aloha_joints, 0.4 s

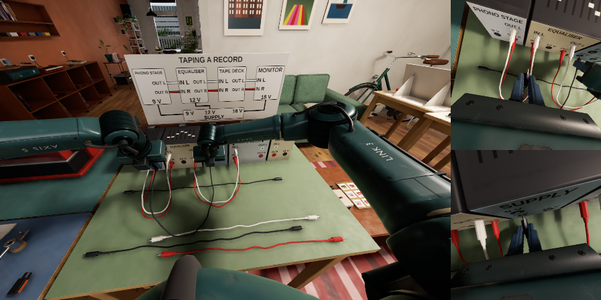R joints 92 18 -107 84 -112 66 -100, 578 -57 47, 42 -2 -91, -9 -100 -2, 11. L joints 105 37 -107 109 -105 69 -110, 515 125 134, 43 -5 -90, -10 -99 0, 11. Torso joints 340. Base. Camera 114 -19 480, 77 -17 -62, -22 -98 0
[1.831, 0.654, -1.864, 1.896, -1.835, 1.197, -1.926, 0.10, 1.606, 0.311, -1.874, 1.465, -1.951, 1.152, -1.747, 0.10, 0.340, 0.000, 0.000, 0.000]

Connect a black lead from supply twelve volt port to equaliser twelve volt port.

[1.831, 0.654, -1.864, 1.895, -1.835, 1.196, -1.927, 0.00, 1.603, 0.303, -1.873, 1.441, -1.949, 1.149, -1.756, 0.00, 0.340, 0.000, 0.000, 0.000]
